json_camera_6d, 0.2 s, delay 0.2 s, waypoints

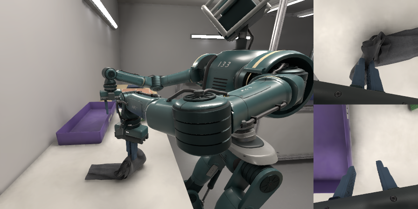R -248 38 853, 0 95 30, 94 -10 32, 42. L -90 186 559, -1 95 30, -91 -14 40, 6. Base. Camera 1276, 1 -95 -30
{"right": {"position": [-0.248, 0.038, 0.853], "rotation": [-0.330, -0.287, 0.900, 0.944, -0.095, 0.315], "gripper": 0.042}, "left": {"position": [-0.090, 0.186, 0.559], "rotation": [-0.425, 0.267, -0.865, -0.905, -0.136, 0.402], "gripper": 0.006}, "base": [0.000, 0.000, 0.000]}

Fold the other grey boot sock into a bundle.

{"right": {"position": [-0.247, 0.038, 0.853], "rotation": [-0.330, -0.286, 0.900, 0.944, -0.095, 0.315], "gripper": 0.042}, "left": {"position": [-0.144, 0.174, 0.563], "rotation": [-0.211, 0.287, -0.934, -0.977, -0.060, 0.202], "gripper": 0.005}, "base": [0.000, 0.000, 0.000]}
